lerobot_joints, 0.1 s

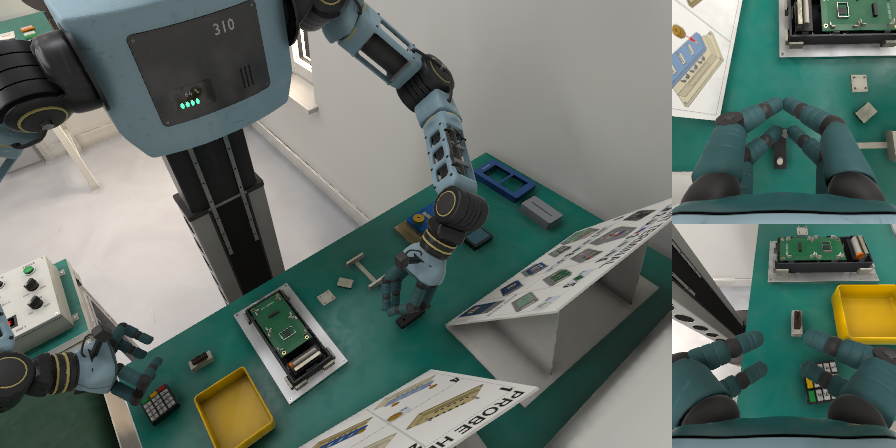R joints -39 46 13 102 100 -76 -17, 253 -290 65, 1 77 -64, 100 -2 0, 34, tips 19 -25 110, 19 25 110, -19 25 109, -19 -25 109. L joints 32 42 -54 89 84 -62 23, 448 111 76, -2 -60 -80, -100 4 0, 0, tips 19 5 131, 19 -8 130, -19 -9 131, -19 11 131. Torso joints 862. Base. Camera 726 -189 741, -57 37 -73, 60 80 -6
{"right_j1.pos": -39.2, "right_j2.pos": 45.9, "right_j3.pos": 12.7, "right_j4.pos": 101.7, "right_j5.pos": 99.9, "right_j6.pos": -75.5, "right_j7.pos": -17.0, "right_grip.pos": 30, "right_thumb_x.pos": 18.6, "right_thumb_y.pos": -25.2, "right_thumb_z.pos": 109.6, "right_index_x.pos": 18.6, "right_index_y.pos": 24.8, "right_index_z.pos": 109.7, "right_middle_x.pos": -18.6, "right_middle_y.pos": 24.9, "right_middle_z.pos": 109.4, "right_ring_x.pos": -18.6, "right_ring_y.pos": -25.1, "right_ring_z.pos": 109.5, "left_j1.pos": 31.8, "left_j2.pos": 42.0, "left_j3.pos": -54.2, "left_j4.pos": 88.7, "left_j5.pos": 84.1, "left_j6.pos": -62.0, "left_j7.pos": 23.1, "left_grip.pos": 0, "left_thumb_x.pos": 18.5, "left_thumb_y.pos": 5.1, "left_thumb_z.pos": 130.8, "left_index_x.pos": 18.6, "left_index_y.pos": -7.8, "left_index_z.pos": 130.5, "left_middle_x.pos": -18.6, "left_middle_y.pos": -9.1, "left_middle_z.pos": 131.5, "left_ring_x.pos": -18.6, "left_ring_y.pos": 11.5, "left_ring_z.pos": 131.4, "t1.pos": 861.5, "forward.pos": 0.0, "left.pos": 0.0, "turn_left.pos": 0.0}

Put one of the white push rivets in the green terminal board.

{"right_j1.pos": -39.2, "right_j2.pos": 45.9, "right_j3.pos": 12.7, "right_j4.pos": 101.7, "right_j5.pos": 99.9, "right_j6.pos": -75.5, "right_j7.pos": -17.0, "right_grip.pos": 30, "right_thumb_x.pos": 18.6, "right_thumb_y.pos": -25.1, "right_thumb_z.pos": 110.2, "right_index_x.pos": 18.6, "right_index_y.pos": 25.4, "right_index_z.pos": 109.1, "right_middle_x.pos": -18.6, "right_middle_y.pos": 24.9, "right_middle_z.pos": 109.3, "right_ring_x.pos": -18.6, "right_ring_y.pos": -25.4, "right_ring_z.pos": 109.5, "left_j1.pos": 30.9, "left_j2.pos": 40.5, "left_j3.pos": -57.0, "left_j4.pos": 94.3, "left_j5.pos": 80.3, "left_j6.pos": -62.1, "left_j7.pos": 26.3, "left_grip.pos": 0, "left_thumb_x.pos": 18.5, "left_thumb_y.pos": 2.8, "left_thumb_z.pos": 129.9, "left_index_x.pos": 18.6, "left_index_y.pos": -3.9, "left_index_z.pos": 128.7, "left_middle_x.pos": -18.6, "left_middle_y.pos": -2.3, "left_middle_z.pos": 128.7, "left_ring_x.pos": -18.6, "left_ring_y.pos": 5.0, "left_ring_z.pos": 129.2, "t1.pos": 861.5, "forward.pos": 0.1, "left.pos": 0.0, "turn_left.pos": 0.0}
